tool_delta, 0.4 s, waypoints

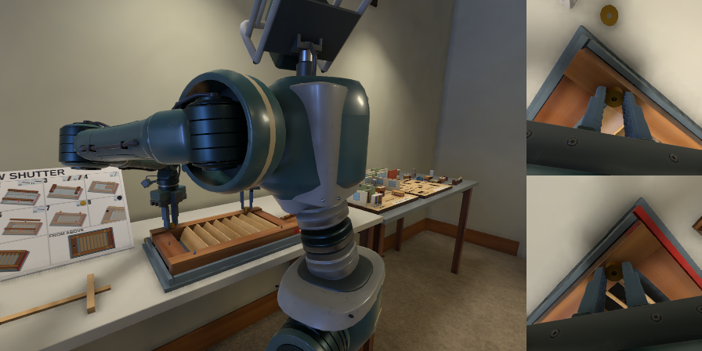R -67 310 955, 0 100 0, 100 0 6, 22. L -311 312 780, 0 100 0, 46 0 89, 23. Base. Camera 388, 0 19 98, 100 0 0

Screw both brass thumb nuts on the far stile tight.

R500501500500501600478 L500501500500500601477 B500500500
